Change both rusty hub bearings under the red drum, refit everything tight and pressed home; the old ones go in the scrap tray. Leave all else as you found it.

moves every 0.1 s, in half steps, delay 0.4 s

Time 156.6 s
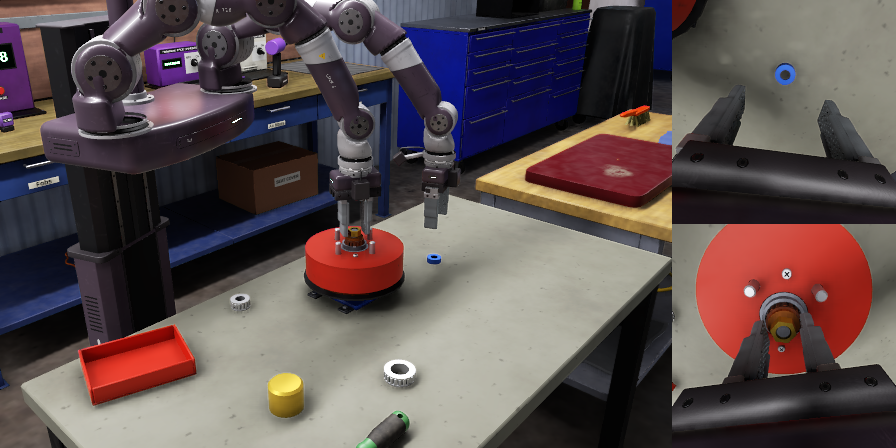C523 R509634547500600500600500507035e469519540 L556641580500600500540500592080e509532593

R498498499
R498498499500502498500
hold
hold
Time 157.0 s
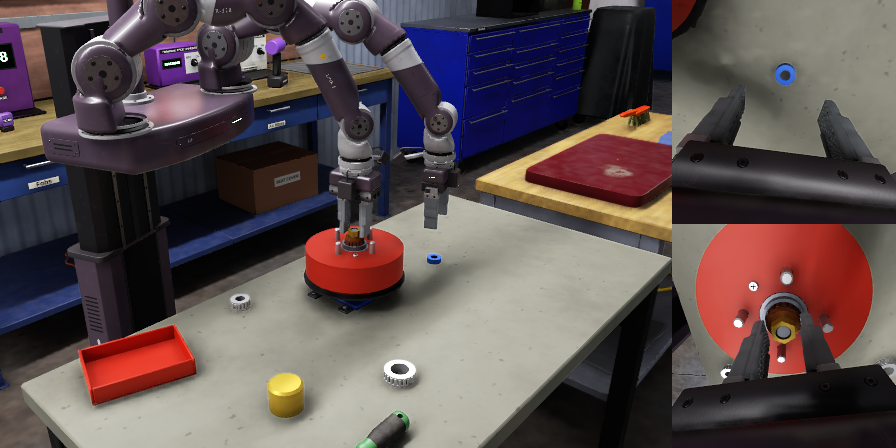C523 R508634547500600500583500444035e469518540 L556641580500600500540500592080e509532593

R498498500500500500465
hold
hold
hold
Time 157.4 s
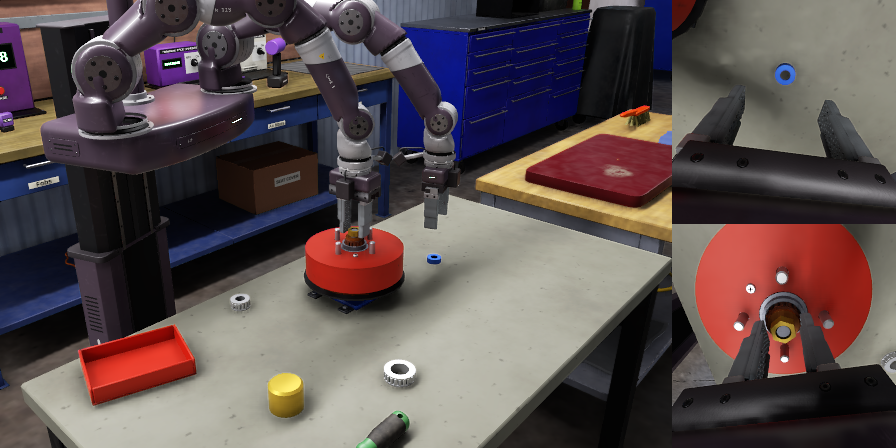C523 R508634546501600500582500443035e469518540 L556641580500600500540500592080e509532593

R498498499500492500500
R498498499500456500500
R498498499500416500500
R498498499500398500500
R498498499500396500500
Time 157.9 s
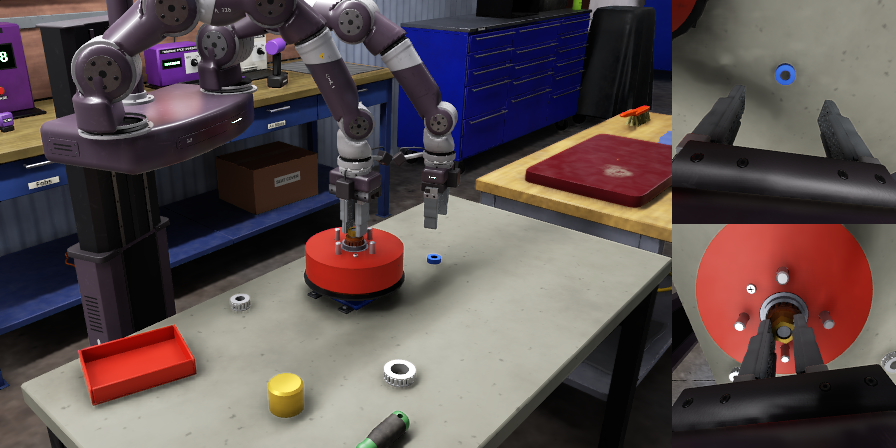C523 R508634547500600500583500444022e469518540 L556641580500600500540500592080e509532593

R498498499500394500500
R498498499502394500500
R498496499502394500500
R498496499500396500500
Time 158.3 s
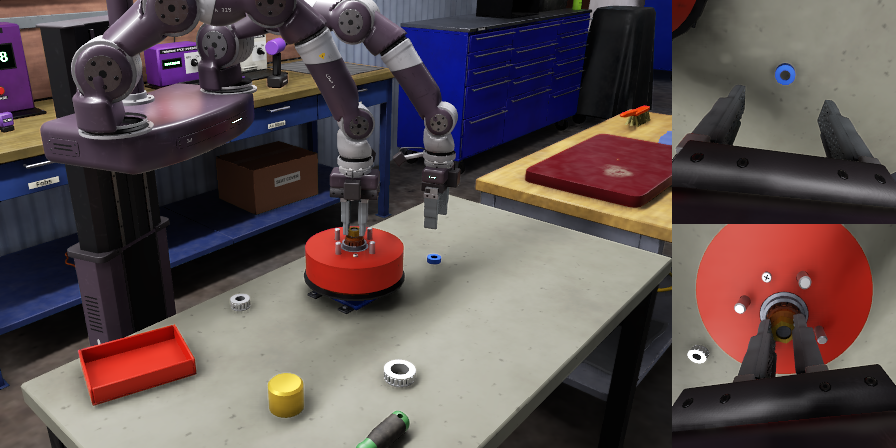C523 R508634547500600500600500503022e469518540 L556641580500600500540500592080e509532593

R498496499500394500500
R498496499500394500500
R498496499500394500500
R498496499500396500500
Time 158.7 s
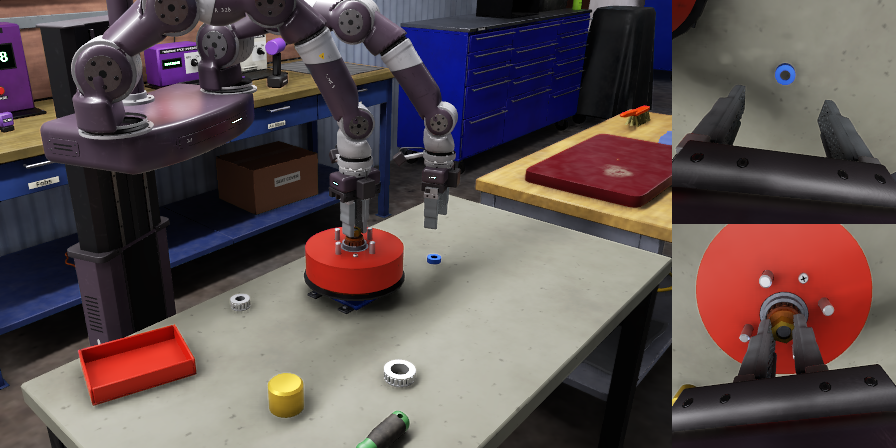C523 R508634547500600500567500574022e469518540 L556641580500600500540500592080e509532593

R498496499500396500500
R498496499502394500500
R498496499502394500500
R498496499500396500500
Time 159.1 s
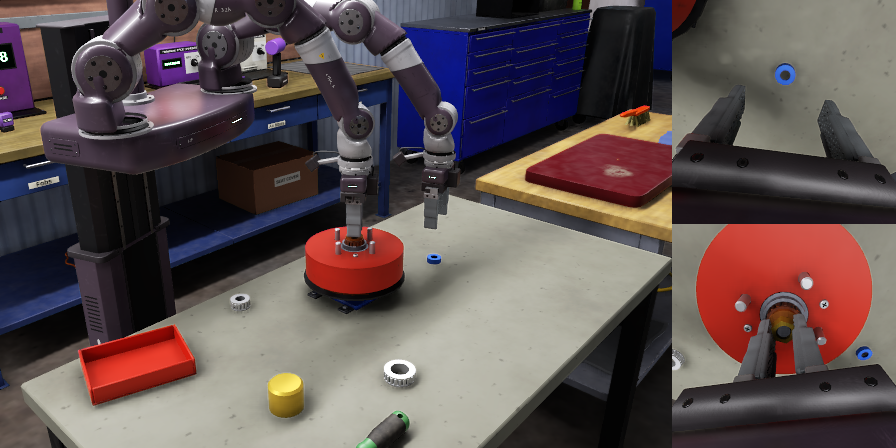C523 R508634547500600500493500600022e469518540 L556641580500600500540500592080e509532593

R498494499500396500500
R498494499500394500500
R498494499500394500500
R498494499500396500500
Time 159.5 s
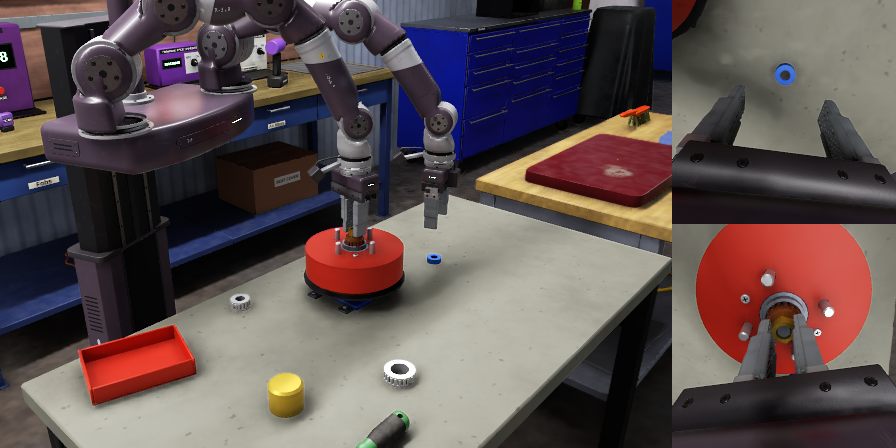C523 R508633547501600500423500564022e469518540 L556641580500600500540500592080e509532593

R498494499500396500500
R498494499500394500500
R498494499500394500500
R498494499502394501500
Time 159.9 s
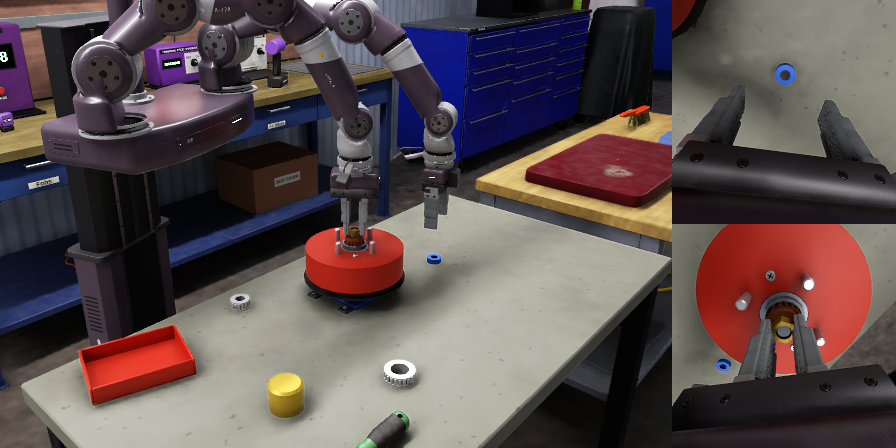C523 R508633547501600500401501489022e469518540 L556641580500600500540500592080e509532593

R498494499500394502500
R498494499500402500500
R498494499500440500500
R498494499500480500500
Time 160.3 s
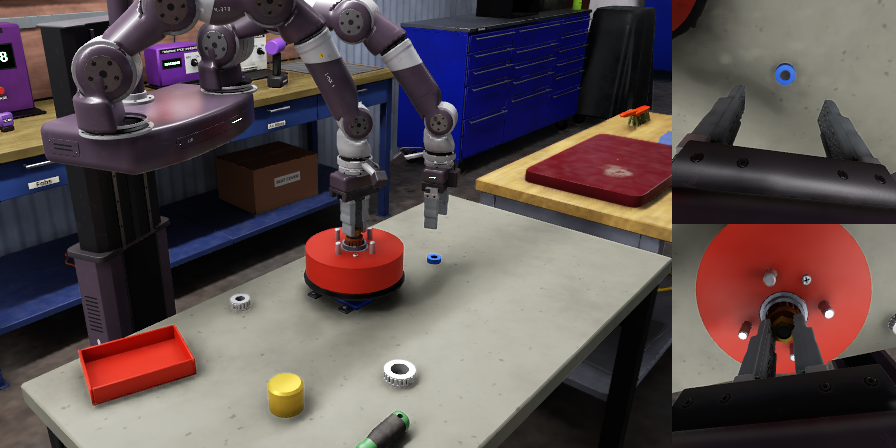C523 R508633547501600500439500420022e469518540 L556641580500600500540500592080e509532593

hold
hold
R498494499500500500513
hold
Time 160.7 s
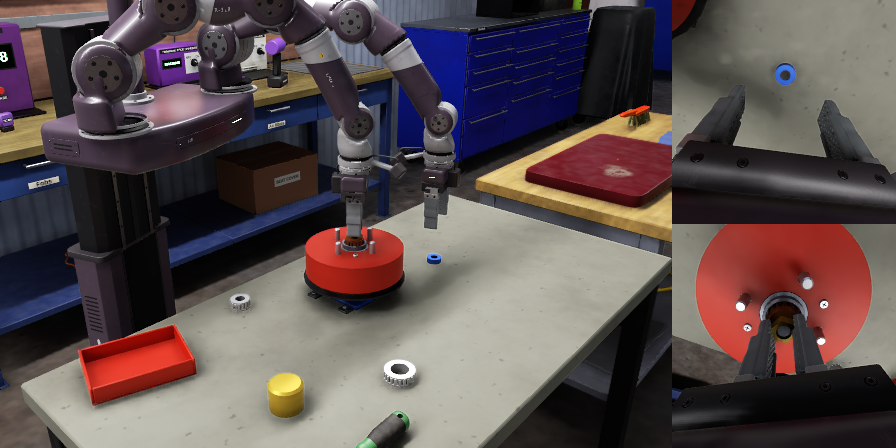C523 R508633547500600500492500400022e469518540 L556641580500600500540500592080e509532593

R496498499500500500500
hold
R496498499500508500500
R496498499500544500500
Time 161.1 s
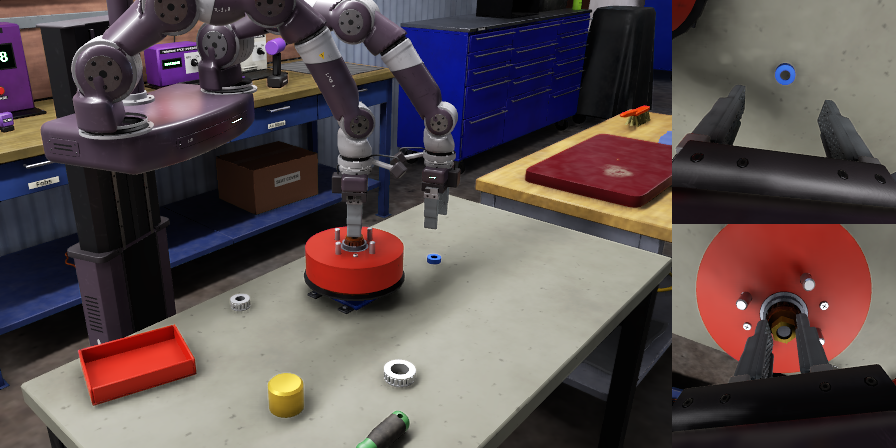C523 R509633547500600500492500400035e469518540 L556640580500600500540500592080e509532593

R498498499500584500500
R498500499500602500500
R498500499500604500500
R496498499500606500500
